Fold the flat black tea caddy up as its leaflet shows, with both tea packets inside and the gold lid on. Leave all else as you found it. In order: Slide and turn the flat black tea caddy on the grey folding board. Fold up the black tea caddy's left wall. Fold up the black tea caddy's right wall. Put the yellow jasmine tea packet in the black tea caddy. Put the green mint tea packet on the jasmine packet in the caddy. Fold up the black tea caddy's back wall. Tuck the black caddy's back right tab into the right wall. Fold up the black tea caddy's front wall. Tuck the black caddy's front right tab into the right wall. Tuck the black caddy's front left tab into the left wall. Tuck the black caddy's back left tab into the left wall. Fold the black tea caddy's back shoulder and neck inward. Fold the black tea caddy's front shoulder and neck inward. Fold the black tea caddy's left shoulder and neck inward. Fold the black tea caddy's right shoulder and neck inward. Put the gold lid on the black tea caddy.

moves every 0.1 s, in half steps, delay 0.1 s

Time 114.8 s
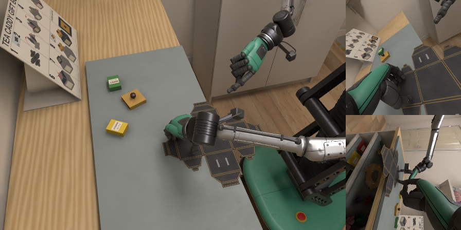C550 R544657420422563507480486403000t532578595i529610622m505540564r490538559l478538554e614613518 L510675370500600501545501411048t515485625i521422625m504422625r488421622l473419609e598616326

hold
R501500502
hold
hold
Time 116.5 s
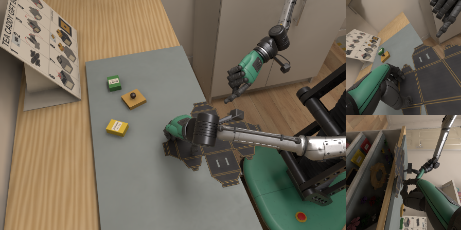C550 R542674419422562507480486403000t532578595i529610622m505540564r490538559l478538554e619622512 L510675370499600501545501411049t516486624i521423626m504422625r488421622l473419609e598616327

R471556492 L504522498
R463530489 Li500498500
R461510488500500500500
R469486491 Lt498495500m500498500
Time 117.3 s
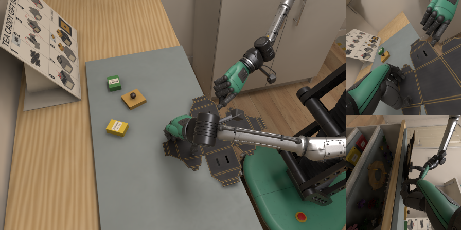C550 R531675414423563501479475405000t532578595i529610621m505540564r490538559l478538554e616628506 L510675370499600500545501411049t515485624i521422625m504421625r488421622l473419609e598616327

R476468456460504477500
R482464440474502464500i499500500
R488468430490502452500i500499500
R494478429503500438500 Lm501499501
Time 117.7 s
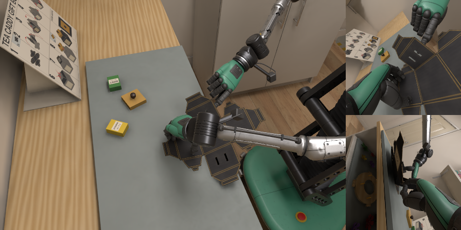C550 R529669403439579490468464412000t532578595i528610621m505540564r490538559l478538554e603626503 L510675370499600500545501411049t515485625i521422625m504421625r488421622l473419609e598616327

R502494430508498434500 Li501499501
R506514435507498454500 Lt498494499
R510536442
R510548457 Lm500499500
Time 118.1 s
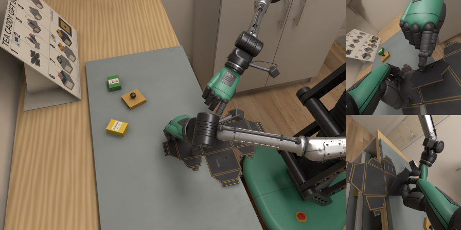C550 R531672390466594493460479411000t532578595i529609621m505540564r490538559l478538554e588625493 L510675370499600501545501411048t515485624i522422626m504421625r488421622l473419609e598616327

R505546473 Li500498500
R500534487i500501500
R497520495 Lm500500501
Ri501499501 Li500499500
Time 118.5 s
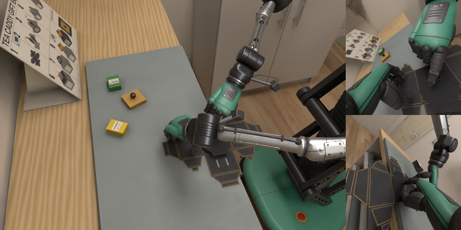C550 R532678386466594492460478411000t532578595i528611621m505540564r490538559l478538554e589629489 L510675370499600501545501411048t515484624i521421625m504421625r488421622l473419609e598616327

R496504502i501499501 Lm500501501
R494478514i502499501 L502522499t499496500
R491450531
R485442552i501499500
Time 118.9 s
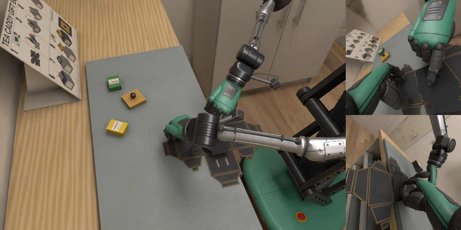C550 R531673389466594493460478411000t532578595i529610622m505540564r490538559l478538554e589626492 L510675370499600501545501411048t515484624i521422625m504421625r488421622l473419609e598616327

R485456565
R488478566
R494496556 Lt499497500m499501500
R499506543i499501500 Li499498500
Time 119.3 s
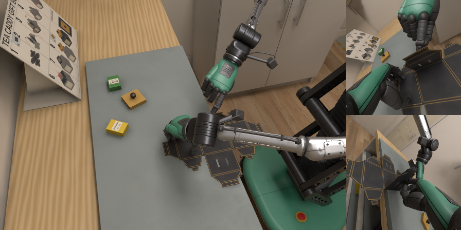C550 R530667401466594493460478411000t532578595i529609622m505540564r490538559l478538554e590618503 L510675370499600501545501411048t514484624i521422625m504421625r488421622l473419609e598616327

R499506530
R498504514
R496502506 Lt500497500
hold
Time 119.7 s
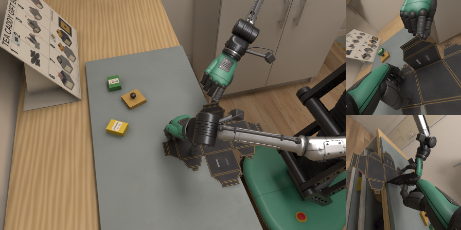C550 R530668406466594493460479411000t532578595i528610622m505540564r490538559l478538554e592616506 L510675371499600501545501411048t514484624i521422625m503422625r488421622l473419609e598616327

Lt501497501m501500501
hold
Li501498501
Lt501498500i501500500
R497502499 Li501501500
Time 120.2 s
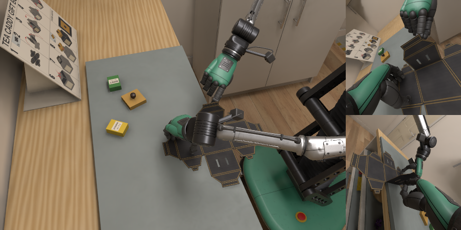C550 R530668406466594493460479411000t532578595i528610622m505540564r490538559l478538554e592615506 L510675371499600500545501411048t515484625i521420626m504422625r488421622l473419609e598616327

Li500502500
R495504498
Li500502500m499500500
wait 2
R474482528502494495500 L515484475497500504500m500499500
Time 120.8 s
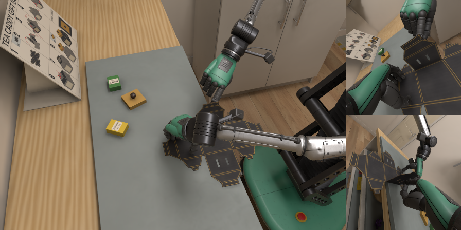C550 R530668405466594493460479411000t532578595i528610622m505540564r490538559l478538554e591616506 L510675371499600501545501411048t515485625i521421626m504422625r488421622l473419609e598616327

R446468553505486488500 L526450452497498508500i500502500
R420470541508478480500 L534438437496496515500t501500500
R413486509510472475500e436490451 L544454434494496519500t500502500i500500499
R412494487511466472500e429516419 L552468428490494520500i500499500
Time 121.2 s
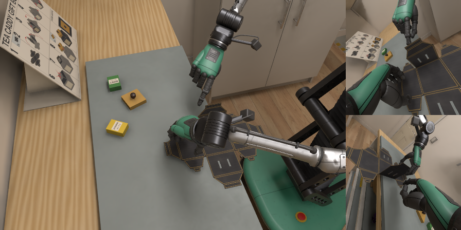C550 R518664412476597494468486406000t532578595i528610622m505540564r490538559l478538554e582607504 L515667361492600497546501411046t516483625i521423626m504421625r488421622l473419609e609618311

R415500481510464471500e427516400 L561470419488494526500
R422498482509468473500 L575470417486492531500
R442498486508476480500 L594476428483490539500
R463498493505484488500 L607484446480490545500
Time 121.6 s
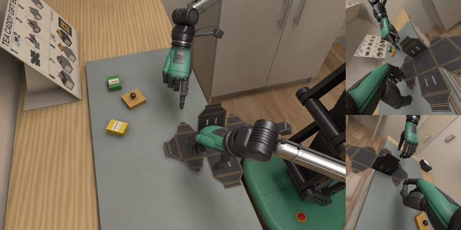C550 R502664409496600497489497401000t532578595i528610622m505540564r490538559l478538554e568609484 L527660345472595488551504414048t515484625i521421626m504421625r488421622l473419609e632617293

R482500500 L612494470478490546500
R492500502502498499500 L609498487478490546500
L598502497481492543500
R498500501500500500500 L586502498483494537500
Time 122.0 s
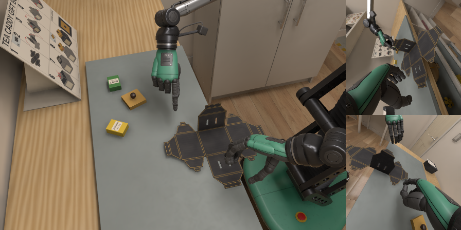C550 R499664408500600499494499400000t532578595i528610622m505540564r490538559l478538554e566608479 L549658338445579472555509417048t515484625i521421626m504421625r488421622l473419609e660611285

L568502498486494531500e583490506
L551502500489496523500
L532502498492496515500
L517502498
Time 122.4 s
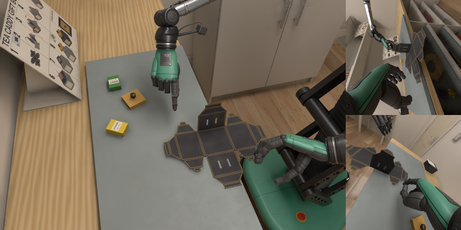C550 R499664409500600499494499400000t532578595i528610622m505540564r490538559l478538554e566608479 L561658338432564464556513418048t515484625i521421626m504421625r488421622l473419609e673609286

L506502499499498503500
hold
hold
hold
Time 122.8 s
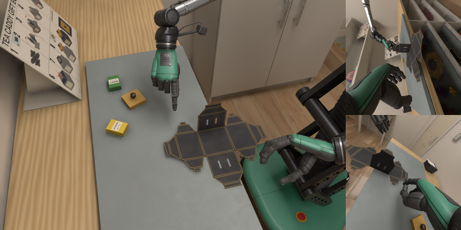C550 R499664409500600499494499400000t532578595i528610622m505540564r490538559l478538554e566608479 L562658338431562462557513419048t515484625i521421626m504421625r488421622l473419609e675610287

R500500500
hold
Rt501497504i500501499m500500501
Rt501477522i498507496m500502517r500499503l500499502
Rt494434532i495514491m499524543r499508535l501498520
Rt485402514i493514490m499565548r495545556l497520546
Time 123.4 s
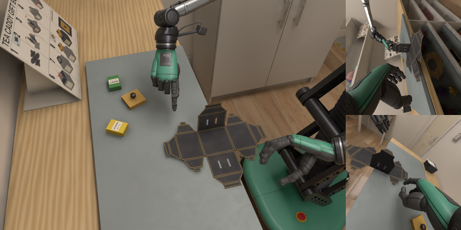C550 R499664409500600499494499400010t533555617i526617618m505542584r492536567l479536559e566608479 L562658338431562462557513419048t515484625i521421626m504421625r488421622l473419609e675610287

Rt484414495i495513490m499584527r495585542l493566542
Rt492444481i497507493m499567501r497580514l491587509
Rt499475485m500533491r501547493l493564487
Rt498491493m500511494r502516493l499527483
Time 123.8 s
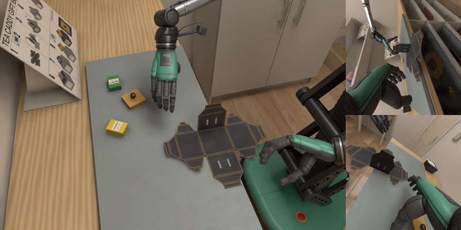C550 R499664409500600499494499400096t519466610i521629607m504627610r486621610l470616593e566608479 L562658338431562462557513419048t515484625i521421626m504421625r488421622l473419609e675610287

Rt496497496m500504498r502510495l500508492
R502500495t497508507i500498503m500498503r502501501l502499501
R506504471t498532516i500492507m500492507r500493507l502493508
R511508441t500517511i500489510m500488510r500488509l502490510
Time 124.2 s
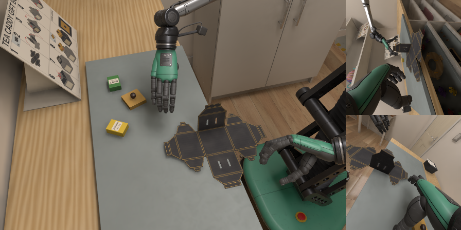C550 R499664406500600499494499400096t515473615i521627610m504627611r488625609l471620590e566608478 L562658338431562462557513419048t515484625i521421626m504421625r488421622l473419609e675610287

R515510426t500506503i500487510m500488509r500488509l501489509
R514510424i500487509m500488509r500488508l501489508
R512510425t500497498i500485508m500487507r500488506l500490507
R514512424t500501501i500485506m500487505r500487504l500490506e492498451
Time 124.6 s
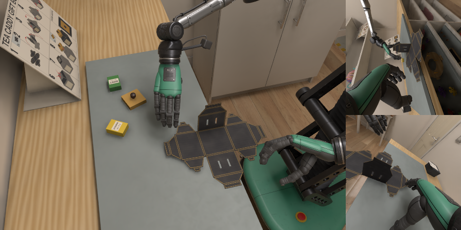C550 R502666391501600499494499400096t515480619i521611622m504611623r488610620l472606601e564610468 L562658338431562462557513419048t515484625i521421626m504421625r488421622l473419609e675610287

R514510424t500504502i500486503m500487502r500487501l500492505
R512510425t500507504m500489501r500488500l501494503
R516516428t500508504i500491500m500488500r500488500 L500500500
R517518434t500511503i500488500m500488500r500487500l500496502
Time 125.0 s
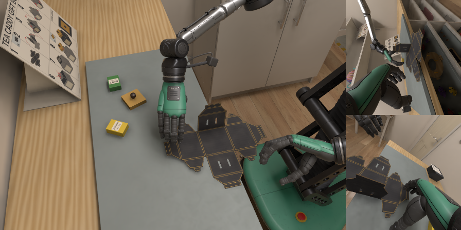C550 R505669376501600499494499400094t515487623i521595625m504596625r488594621l472597606e563610457 L562658338431562462557513419048t515484625i521421626m504421625r488421622l473419609e675610287

R517520456t500512502i500487500m500488500r500487500l500493503
R514522478t500509501i500487500m500488500r500489500l500492503
R513526496t500511500i500495500m500495500r500495500l500489502
R512524501t500511500i500496500m500495500r500497500l500494501
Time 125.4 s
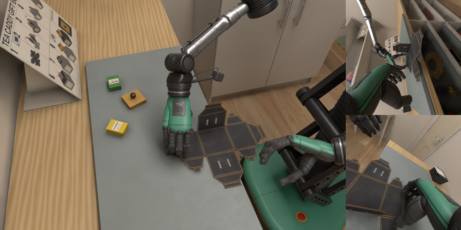C550 R508674370500600499494500400066t515500625i520580625m504582625r488580621l472587609e564612452 L562658338431562462557513419048t515484625i521421626m504421625r488421622l473419609e675610287

R508516503t500511500m500497500l500496500
Rt500511500l500497500
Rt500508500i500495500m500498500
Rt501520498i500488499m500494499
